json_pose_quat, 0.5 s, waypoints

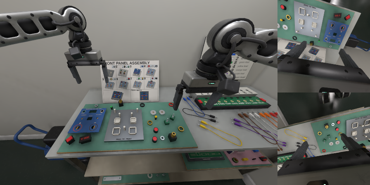R 351 -202 251, 0 0 -100, 0 100 0, 110. L 495 182 281, 0 0 -100, 0 100 0, 110. Base. Camera 130 -4 484, 80 -3 -60, -4 -100 0
{"right": {"position": [0.351, -0.202, 0.251], "rotation": [0.002, 0.000, -1.000, -0.001], "gripper": 0.110}, "left": {"position": [0.495, 0.182, 0.281], "rotation": [0.002, 0.000, -1.000, 0.000], "gripper": 0.110}, "base": [0.000, 0.000, 0.000]}

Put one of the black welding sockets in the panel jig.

{"right": {"position": [0.349, -0.202, 0.252], "rotation": [0.000, 0.000, -1.000, 0.000]}, "left": {"position": [0.493, 0.183, 0.283], "rotation": [0.000, 0.000, -1.000, 0.000]}, "base": [0.006, 0.000, -0.009]}
